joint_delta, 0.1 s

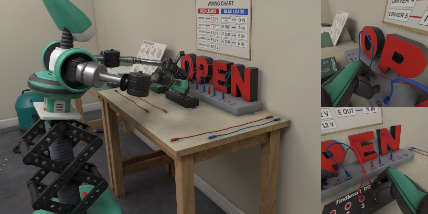R joints 87 53 -88 108 25 -57 133, 648 -142 72, 48 53 -70, 75 -66 2, 0, tips 19 41 123, 17 57 125, 7 45 63, -10 43 56, -22 42 51. L joints 96 -4 -93 42 32 -71 144, 779 -1 88, 65 -26 -71, -37 -93 0, 8, tips 15 -31 124, 15 -63 125, 7 -44 74, -10 -40 66, -22 -39 59. Torso joints 178. Base. Camera -256 -1699 578, 41 86 -31, 89 -45 -6

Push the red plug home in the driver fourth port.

R502498501498516496490501t497508497i501490496m500499502r500500502l501499502 L502502501504501497500503t500502500i500498500m500500500r500500500l500500500 B500500500
